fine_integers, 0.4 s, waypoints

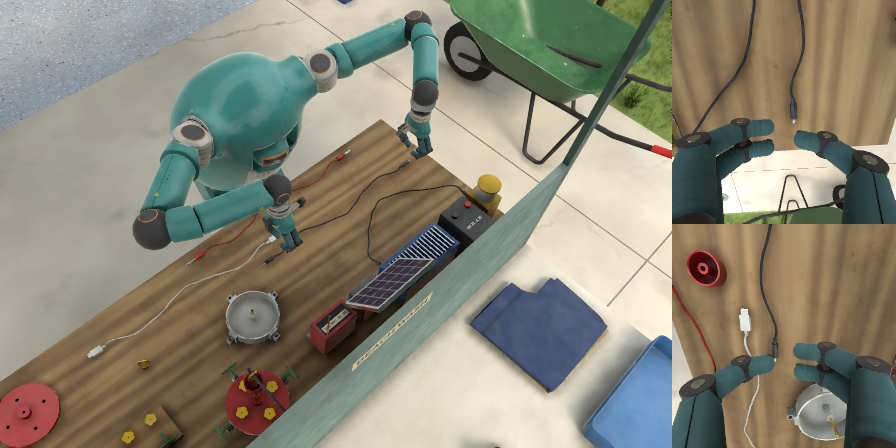R 398 -188 92, 1 2 -100, 100 3 1, 18, tips 0 -18 130, 12 17 131, -12 17 130. L 409 325 92, 0 0 -100, -99 12 0, 18, tips 0 18 130, 12 -17 130, -12 -17 131. Base. Camera 1081 -726 1459, -38 42 -83, 69 73 5
39786,-18779,9229,-21832,-22500,-276,1792,0,-1805,12972,1151,1697,13098,-1152,1696,13035,40871,32513,9194,20862,-23461,2,1849,0,1843,12981,1152,-1747,13048,-1151,-1685,13058,0,0,0

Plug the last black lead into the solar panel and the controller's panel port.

37882,-20401,7093,-22591,-21713,-237,1815,0,-1854,12987,1152,1686,13106,-1151,1685,13043,38950,32243,7178,21778,-22537,-30,1879,0,1834,12983,1151,-1786,13085,-1151,-1730,13030,69,6,-5
